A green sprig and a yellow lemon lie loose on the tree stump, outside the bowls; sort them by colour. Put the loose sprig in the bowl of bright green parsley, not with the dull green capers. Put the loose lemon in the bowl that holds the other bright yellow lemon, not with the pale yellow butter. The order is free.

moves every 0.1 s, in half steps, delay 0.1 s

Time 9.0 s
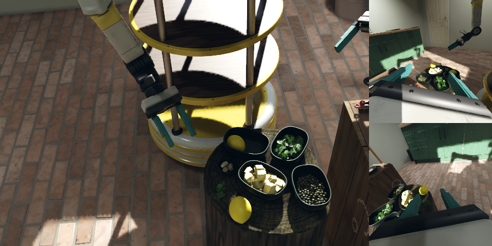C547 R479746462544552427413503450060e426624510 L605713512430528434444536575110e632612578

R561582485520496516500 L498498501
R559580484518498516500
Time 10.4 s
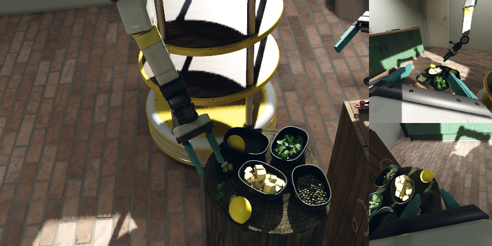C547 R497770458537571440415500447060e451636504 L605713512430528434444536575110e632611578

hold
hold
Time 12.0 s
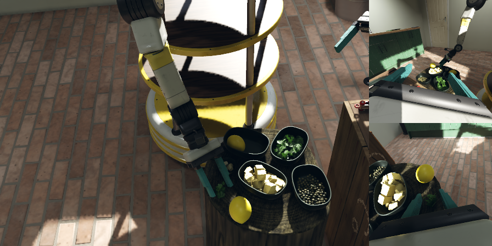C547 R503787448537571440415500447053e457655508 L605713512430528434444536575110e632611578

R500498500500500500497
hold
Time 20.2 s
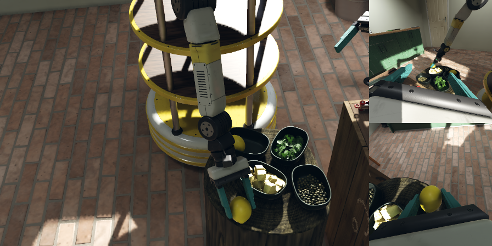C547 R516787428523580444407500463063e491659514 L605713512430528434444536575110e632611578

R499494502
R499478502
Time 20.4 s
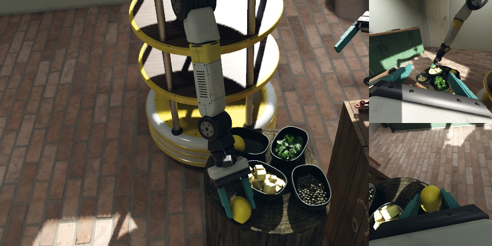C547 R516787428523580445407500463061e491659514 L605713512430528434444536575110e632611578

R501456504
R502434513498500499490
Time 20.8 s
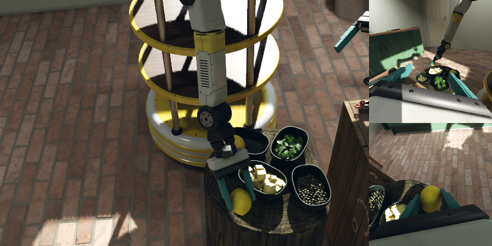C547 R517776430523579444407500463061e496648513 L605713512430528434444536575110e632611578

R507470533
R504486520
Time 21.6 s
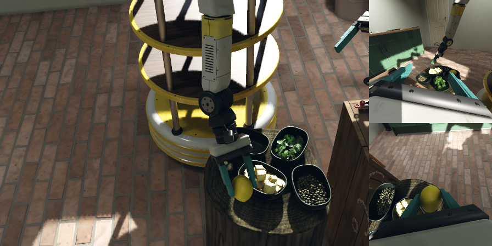C547 R518770436523580444407500462060e503637514 L605713512430528434444536575110e632611578

R522484573497480497500e533478514
R527484592495470496500e533478516
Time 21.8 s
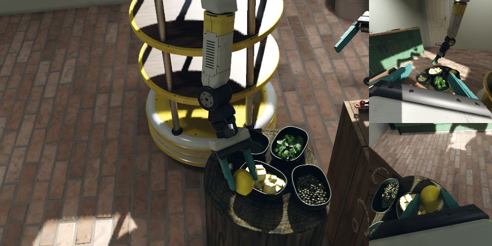C547 R520769442527579445410500457060e506635515 L605713512430528434444536575110e632611578

R527484598495466494500e527482514
R528482596495464494500e522486511
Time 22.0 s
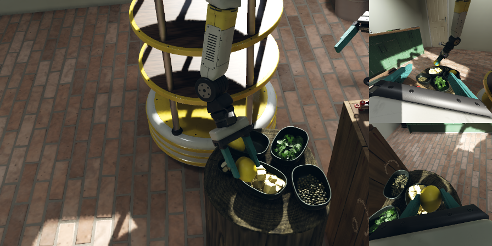C547 R523767453535577447416500446060e510632517 L605713512430528434444536575110e632611578

R529482597495464494500
R529484598495464494500
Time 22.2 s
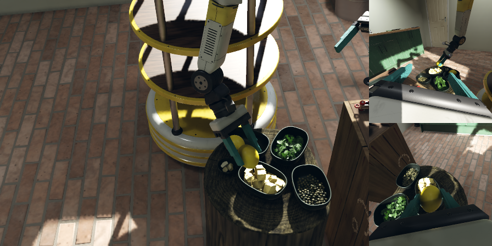C547 R526765464543576451424501435060e513630518 L605713512430528434444536575110e632611578

R531488599495464494500
R529498598495464494500e523518515
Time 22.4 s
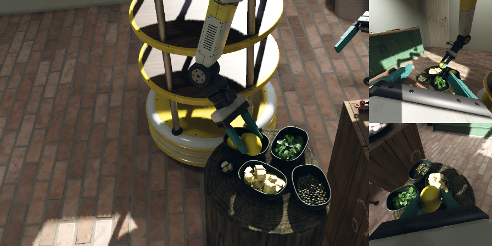C547 R529764475550574456434501425060e515629520 L605713512430528434444536575110e632611578

R522530580495466494500e512552514
R513560554495472494500e498578508
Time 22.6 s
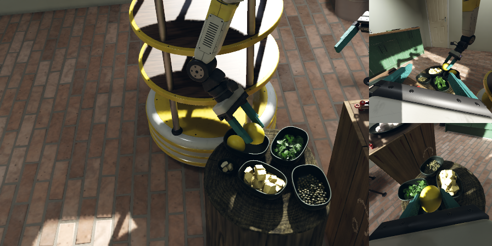C547 R533765485557572462444500417060e518630522 L605713512430528434444536575110e632611578

R507562527497484497500
R501548511
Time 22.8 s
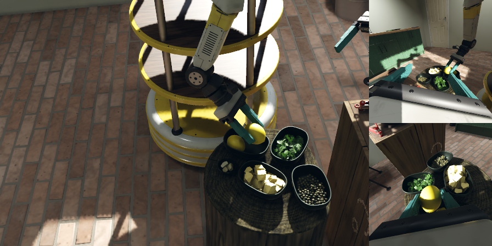C547 R534772490562571466452500412060e518639523 L605713512430528434444536575110e632611578

R499534502
R498526501500500500510
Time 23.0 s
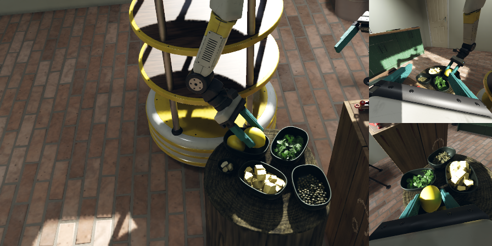C547 R534777490562571466453500412060e517645523 L605713512430528434444536575110e632611578

R498514501500500500509
hold
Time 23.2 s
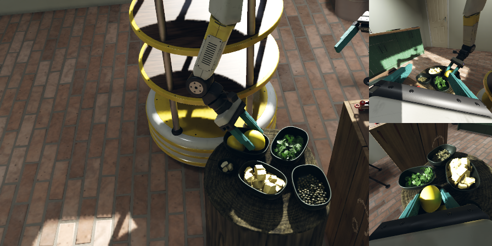C547 R534780490562571467453500412060e516648523 L605713512430528434444536575110e632611578

hold
R499498502500500500497
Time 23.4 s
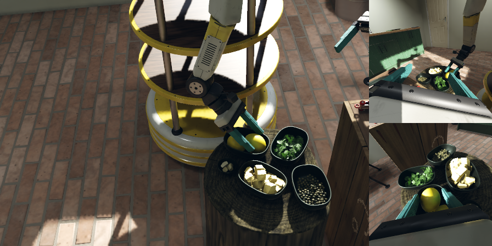C547 R534780490562571466453500412069e515648523 L605713512430528434444536575110e632611578

hold
hold
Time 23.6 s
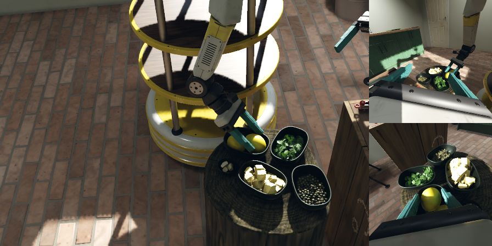C547 R534780490562571467453500412066e515648523 L605713512430528434444536575110e632611578

hold
hold
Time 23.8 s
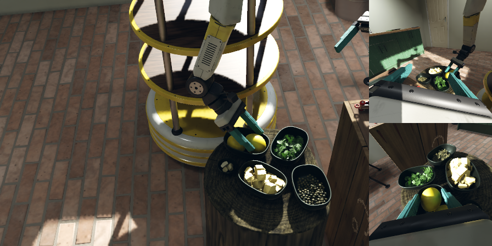C547 R534780490562571467453500412066e515648523 L605713512430528434444536575110e632611578

R495484503
R490464505500500500503e507472498
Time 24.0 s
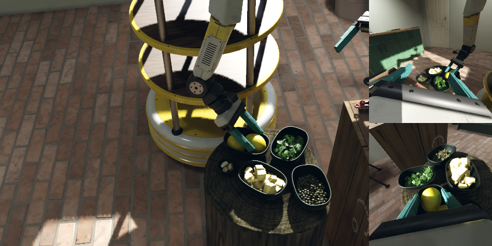C547 R534780490562571467453500412066e515648523 L605713512430528434444536575110e632611578

R484442510e509452497
R477426514500500500540e508438494
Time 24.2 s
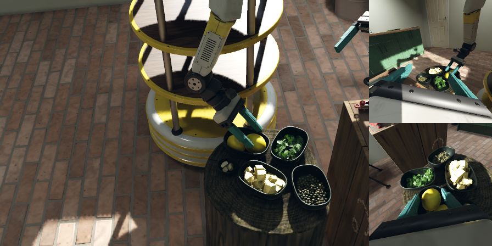C547 R533775491562571467453500412066e516645523 L605713512430528434444536575110e632611578

R470416516501500498540e504430493
R463412520501500498540e498428491
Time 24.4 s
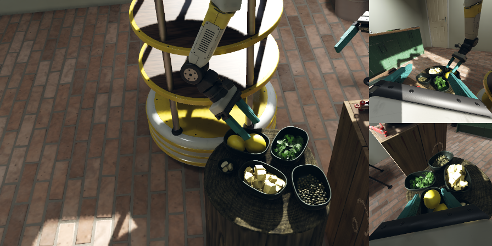C547 R530766492562571466453500412072e517638522 L605713512430528434444536575110e632611578

R458416523500500500527e494432492
R456424522e492440493
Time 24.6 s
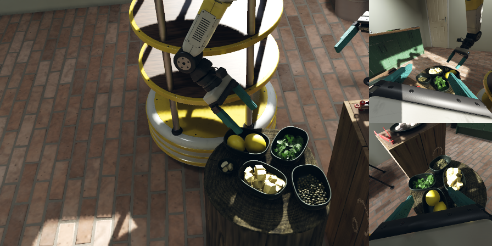C547 R526756494562571466452500412110e517629521 L605713512430528434444536575110e632611578

R465442521e491458495
R473462515e491474495
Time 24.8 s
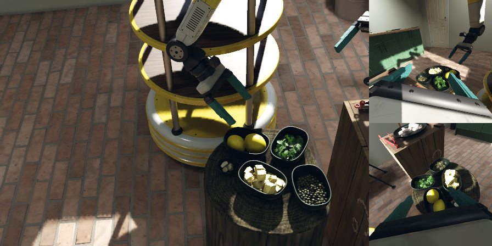C547 R521749497562571466452500412110e517622521 L605713512430528434444536575110e632611578

R484480510e493490496
hold
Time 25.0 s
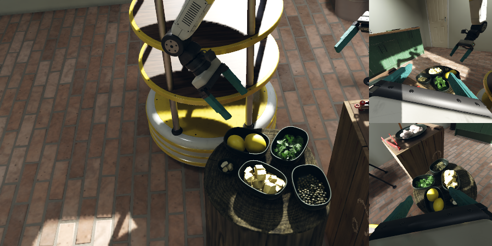C547 R519745498562571466452500412110e516619520 L605713512430528434444536575110e632611578

hold
hold
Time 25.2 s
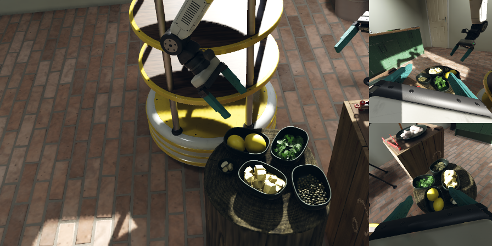C547 R519745498562571466453500412110e516619520 L605713512430528434444536575110e632611578

hold
hold
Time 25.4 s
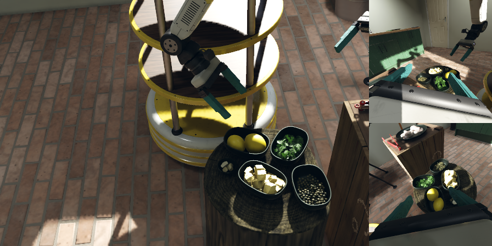C547 R519745498562571466453500412110e515619520 L605713512430528434444536575110e632611578

hold
hold
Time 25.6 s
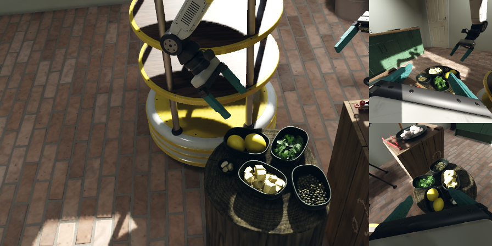C547 R519745498562571466453500412110e515619520 L605713512430528434444536575110e632611578

hold
hold
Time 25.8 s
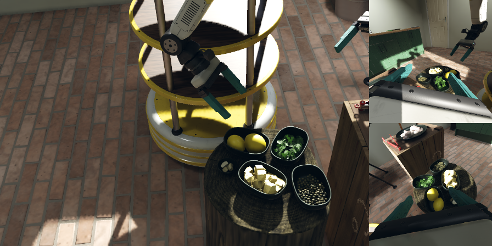C547 R518745498562571466453500412110e515619520 L605713512430528434444536575110e632611578

hold
hold
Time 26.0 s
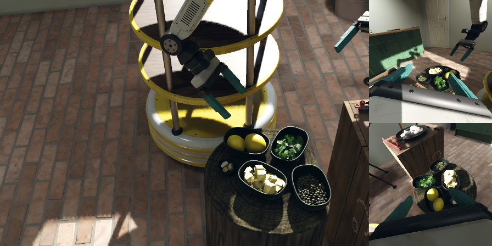C547 R519745498562571466453500412110e515619520 L605713512430528434444536575110e632611578

hold
hold
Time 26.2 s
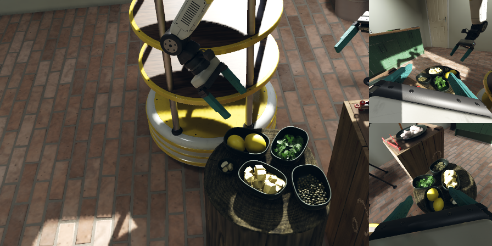C547 R519745498562571466453500412110e515619520 L605713512430528434444536575110e632611578

hold
hold
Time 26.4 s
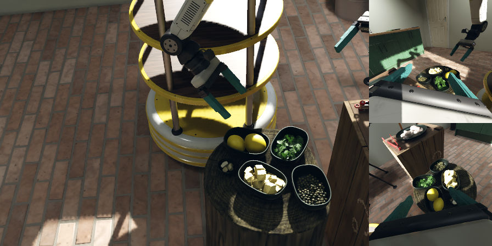C547 R519745498562571466453500412110e515619520 L605713512430528434444536575110e632611578

done
